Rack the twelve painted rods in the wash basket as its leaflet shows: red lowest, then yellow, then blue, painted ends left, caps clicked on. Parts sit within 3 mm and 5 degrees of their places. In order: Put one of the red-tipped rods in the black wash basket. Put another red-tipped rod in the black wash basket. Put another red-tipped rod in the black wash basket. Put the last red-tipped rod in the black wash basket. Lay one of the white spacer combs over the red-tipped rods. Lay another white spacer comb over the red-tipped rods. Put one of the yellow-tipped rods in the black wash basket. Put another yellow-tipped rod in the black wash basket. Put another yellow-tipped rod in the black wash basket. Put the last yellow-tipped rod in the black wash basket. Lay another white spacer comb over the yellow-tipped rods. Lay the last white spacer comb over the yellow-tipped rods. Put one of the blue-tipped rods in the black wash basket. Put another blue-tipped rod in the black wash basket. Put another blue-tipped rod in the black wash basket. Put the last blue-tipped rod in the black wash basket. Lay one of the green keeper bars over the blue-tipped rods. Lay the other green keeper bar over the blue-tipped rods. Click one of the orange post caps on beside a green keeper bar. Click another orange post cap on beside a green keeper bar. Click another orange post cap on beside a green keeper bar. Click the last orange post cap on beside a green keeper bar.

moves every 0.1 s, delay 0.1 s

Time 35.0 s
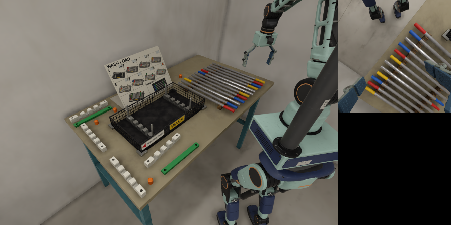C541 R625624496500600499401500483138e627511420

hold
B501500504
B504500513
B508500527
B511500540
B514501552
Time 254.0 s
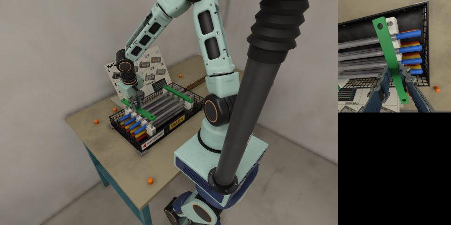C541 R461647430502597523435519426023e523518407

hold
R499500500500501500500
hold
hold
R500500500
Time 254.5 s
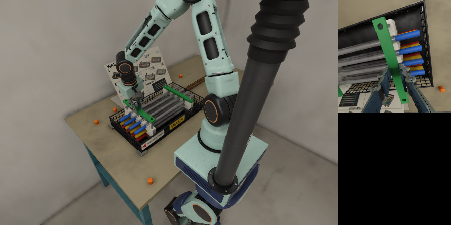C541 R461648430503597522431518430023e522519408

R500502500
R500505499
R499506499499501501500
R499505499
R500505500
R500505499
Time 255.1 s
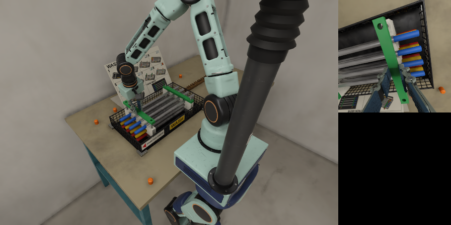C541 R461650430502598521430517430023e521520409

R499506499
R499506500
R500505500
R500504500
R500505500
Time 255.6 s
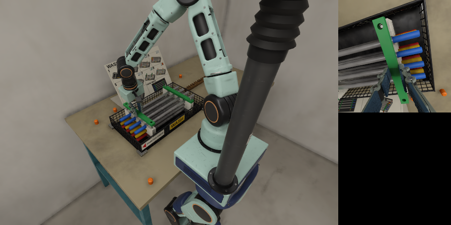C541 R460654430502598521430517430023e519521410

R500506500
R500506500
R500505500
R500505500
R500505499
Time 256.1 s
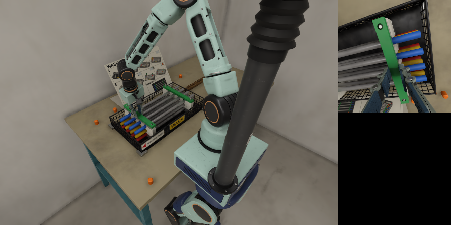C541 R460657430502598521431517430023e517523412

R500505500
R500505500
R500504500
hold
hold
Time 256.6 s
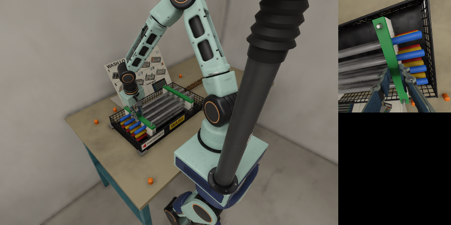C541 R460659430502598521430517430023e516524412

R500500500500501500515
R500500500500501500514
hold
hold
R500498500
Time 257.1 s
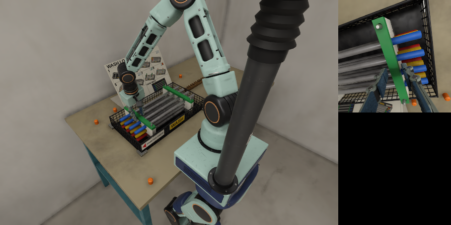C541 R460659430502598521430517431037e516524412

R500491500
R493486502499500501506
R476485505498499502500
R461488508497499502500
R453493509497500502500e484519517
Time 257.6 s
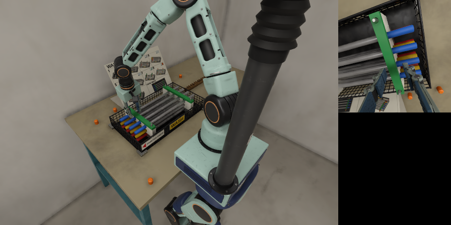C541 R454654431500598519430514430043e517523412

R451496510498500502500e479523517
R450498510e475525513
R451500509500500502500e473525509
R450501509499500503500
R450503511
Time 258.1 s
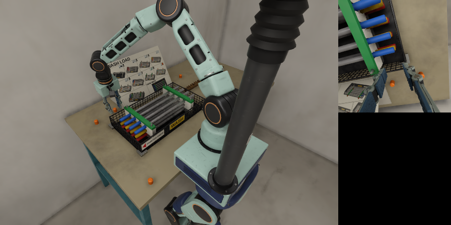C541 R427652436498599516430510430043e505536420

R451508511499499502500
R453513509499499503500
R456521509499500504500
R462528508499500504500
R472536506498499504500
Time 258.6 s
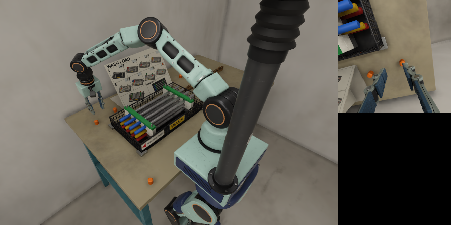C541 R402659441495599512430505429043e488555422

R481537504e488534505
R490529502499500503500e494522505
R497517501e499509503
R500507501
hold
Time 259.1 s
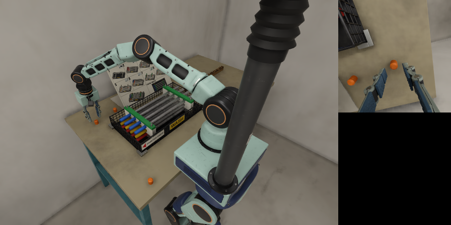C541 R395674442491599509430500429043e481570423

hold
hold
R501502500
R501504500
R500505501
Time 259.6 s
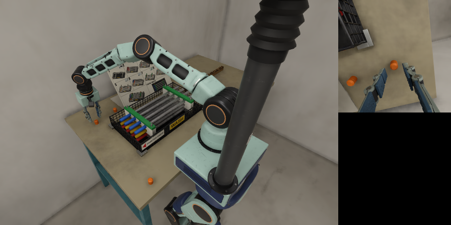C541 R395675442491599509430500429043e481571423

R500506501
R500506500
R500506500
R500506500
R500506500
